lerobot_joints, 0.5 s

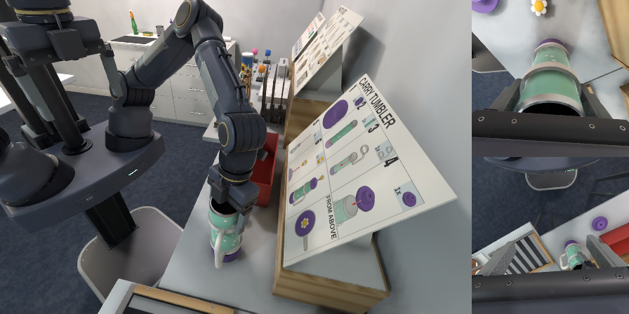R joints -45 13 4 89 -14 93 50, 317 -24 1211, 0 0 -100, 0 100 0, 110. L joints -1 50 19 75 -27 64 -73, 556 81 952, -3 -16 -99, 98 -19 0, 84. Torso joints 538. Base. Camera 744 -155 1388, -44 63 -64, 80 60 3
{"right_j1.pos": -45.2, "right_j2.pos": 13.1, "right_j3.pos": 3.7, "right_j4.pos": 89.0, "right_j5.pos": -13.9, "right_j6.pos": 93.2, "right_j7.pos": 49.9, "right_grip.pos": 100, "left_j1.pos": -1.4, "left_j2.pos": 50.0, "left_j3.pos": 18.6, "left_j4.pos": 75.1, "left_j5.pos": -27.2, "left_j6.pos": 63.9, "left_j7.pos": -72.5, "left_grip.pos": 76, "t1.pos": 538.4, "forward.pos": 0.0, "left.pos": 0.0, "turn_left.pos": 0.0}

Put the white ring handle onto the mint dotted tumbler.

{"right_j1.pos": -45.2, "right_j2.pos": 13.1, "right_j3.pos": 3.7, "right_j4.pos": 89.0, "right_j5.pos": -13.9, "right_j6.pos": 93.2, "right_j7.pos": 49.9, "right_grip.pos": 100, "left_j1.pos": -1.3, "left_j2.pos": 50.5, "left_j3.pos": 18.5, "left_j4.pos": 75.4, "left_j5.pos": -27.4, "left_j6.pos": 63.2, "left_j7.pos": -72.5, "left_grip.pos": 100, "t1.pos": 538.4, "forward.pos": 0.1, "left.pos": 0.1, "turn_left.pos": 0.0}
